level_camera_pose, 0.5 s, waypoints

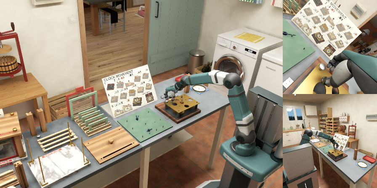R 245 1077 1660, 0 100 0, -66 0 75, 31, tips 15 23 124, 21 71 125, 4 68 125. Base. Camera 1186, 2 53 85, 100 -3 0
R561769665500600500434500575031t500500500i500500500m500500500 B500500500

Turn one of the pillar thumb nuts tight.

R550769664500600500429500571030i500499500m500502500 B500500499
